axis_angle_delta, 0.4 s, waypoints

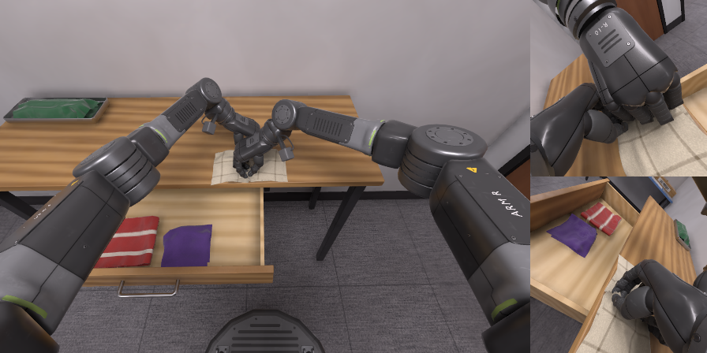R 520 46 835, 0 2 -100, -5 100 2, 0, tips 16 45 121, 20 58 125, 4 56 125, -13 52 123, -28 53 109. L 602 50 835, -5 -2 -100, -5 100 -1, 0, tips 16 -37 125, 21 -50 126, 4 -50 125, -12 -47 122, -28 -49 110. Base. Head 0 50. Camera 87 0 1379, 61 0 -79, 0 -100 0

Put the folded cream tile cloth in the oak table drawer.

right position: 0.1 -0.3 0.9; rotation: -0.63 -0.47 0.61 0.8; thumb: 0.3 2.0 -1.0; index: 0.0 -1.7 -0.7; middle: 0.1 -0.8 -0.4; ring: 0.0 -0.1 0.0; little: 0.0 0.0 0.0
left position: 0.1 0.3 0.9; rotation: 0.83 0.51 0.23 0.2; thumb: 0.3 -3.3 -1.6; index: -0.2 1.9 -0.9; middle: 0.1 0.8 -0.5; ring: 0.0 0.0 0.0; little: 0.0 0.0 0.0
base: 0.0 0.0 0.0
